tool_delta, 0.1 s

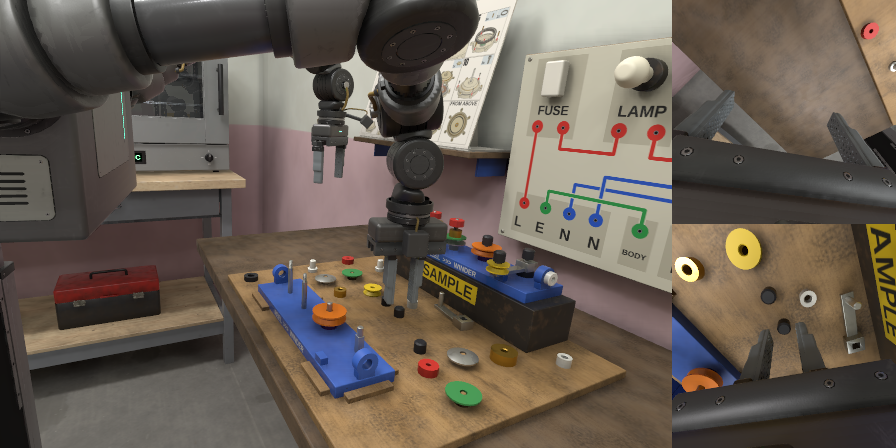R 116 267 593, 0 100 0, 98 0 20, 28. L -10 141 992, 0 100 0, -40 0 -92, 110. Camera 316, 1 26 97, 100 -5 0

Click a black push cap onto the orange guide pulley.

R500500506 L500500500
